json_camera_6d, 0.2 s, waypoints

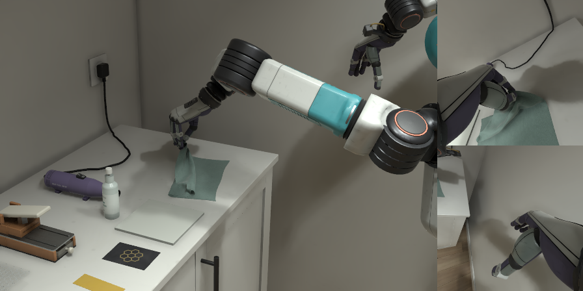R 376 -174 1549, -1 92 39, -34 -37 86, 93, tips 15 -10 122, 21 103 119, 4 105 123, -13 105 119, -28 101 98. L -100 -10 1629, -11 92 39, 99 6 14, 0, tips 19 -49 120, 21 -62 122, 5 -48 123, -13 -51 120, -28 -53 107. Camera 1565, 1 -92 -39
{"right": {"position": [0.376, -0.174, 1.549], "rotation": [-0.940, 0.128, -0.315, -0.340, -0.373, 0.863], "gripper": 0.093, "thumb": [0.015, -0.010, 0.122], "index": [0.021, 0.103, 0.119], "middle": [0.004, 0.105, 0.123], "ring": [-0.013, 0.105, 0.119], "little": [-0.028, 0.101, 0.098]}, "left": {"position": [-0.100, -0.010, 1.629], "rotation": [-0.106, -0.396, 0.912, 0.989, 0.056, 0.139], "gripper": 0.000, "thumb": [0.019, -0.049, 0.120], "index": [0.021, -0.062, 0.122], "middle": [0.005, -0.048, 0.123], "ring": [-0.013, -0.051, 0.120], "little": [-0.028, -0.053, 0.107]}}

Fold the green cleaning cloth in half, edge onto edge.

{"right": {"position": [0.376, -0.174, 1.549], "rotation": [-0.940, 0.128, -0.316, -0.340, -0.373, 0.863], "gripper": 0.093, "thumb": [0.015, -0.010, 0.122], "index": [0.021, 0.103, 0.119], "middle": [0.004, 0.105, 0.123], "ring": [-0.013, 0.105, 0.119], "little": [-0.028, 0.101, 0.098]}, "left": {"position": [-0.073, -0.023, 1.627], "rotation": [0.007, -0.398, 0.917, 0.981, 0.179, 0.070], "gripper": 0.000, "thumb": [0.018, -0.062, 0.114], "index": [0.020, -0.056, 0.121], "middle": [0.005, -0.041, 0.119], "ring": [-0.013, -0.051, 0.120], "little": [-0.028, -0.053, 0.107]}}
